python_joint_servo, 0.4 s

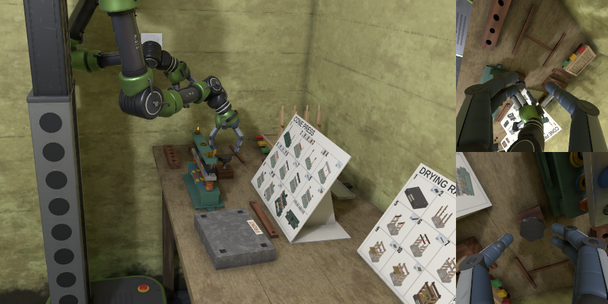R joints -43 7 85 -35 -73 -116, 461 49 113, 0 0 -100, -96 29 0, 61, tips 0 -40 145, 12 39 147, -12 39 147. L joints -21 -40 140 -43 -52 -117, 354 196 261, 42 -4 -91, 83 43 36, 44, tips 0 31 145, 12 -30 147, -12 -30 146. Torso joints 785. Base. Camera 55 -1466 700, 25 90 -36, 97 -25 5
right.servo_j([-0.748, 0.122, 1.492, -0.619, -1.275, -2.023])
right.gripper.move(0.061)
right.move_thumb(0.000, -0.040, 0.145)
right.move_index(0.012, 0.039, 0.147)
right.move_middle(-0.012, 0.039, 0.147)
left.servo_j([-0.371, -0.704, 2.449, -0.751, -0.906, -2.041])
left.gripper.move(0.044)
left.move_thumb(0.000, 0.031, 0.145)
left.move_index(0.012, -0.030, 0.147)
left.move_middle(-0.012, -0.030, 0.146)
torso.move(0.785)
base.move(0.000, 0.000, 0.000)

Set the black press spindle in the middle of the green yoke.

right.servo_j([-0.761, 0.168, 1.348, -0.685, -1.339, -1.768])
right.gripper.move(0.063)
left.servo_j([-0.372, -0.704, 2.449, -0.752, -0.907, -2.040])
left.move_index(0.012, -0.029, 0.147)
